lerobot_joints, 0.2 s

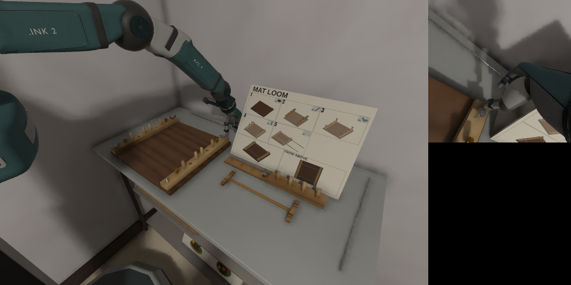R joints -1 83 51 17 0, 764 26 57, -14 0 -99, 99 1 -14, 24, tips 19 21 125, 15 76 126, 6 44 74. Torso joints 797. Base. Camera 194 -486 526, 55 61 -57, 73 -69 -4
{"j1.pos": -0.9, "j2.pos": 83.5, "j3.pos": 51.1, "j4.pos": 16.5, "j5.pos": 0.0, "grip.pos": 25, "thumb_x.pos": 19.5, "thumb_y.pos": 21.2, "thumb_z.pos": 124.7, "index_x.pos": 15.1, "index_y.pos": 75.7, "index_z.pos": 125.5, "middle_x.pos": 6.5, "middle_y.pos": 43.7, "middle_z.pos": 74.4, "t1.pos": 796.6, "forward.pos": 0.0, "left.pos": 0.0, "turn_left.pos": 0.0}

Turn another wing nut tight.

{"j1.pos": -0.1, "j2.pos": 81.7, "j3.pos": 55.0, "j4.pos": 14.4, "j5.pos": -0.1, "grip.pos": 25, "thumb_x.pos": 13.5, "thumb_y.pos": 20.2, "thumb_z.pos": 123.7, "index_x.pos": 15.0, "index_y.pos": 75.2, "index_z.pos": 125.5, "middle_x.pos": 5.7, "middle_y.pos": 43.7, "middle_z.pos": 74.3, "t1.pos": 796.6, "forward.pos": 0.0, "left.pos": 0.0, "turn_left.pos": 0.0}
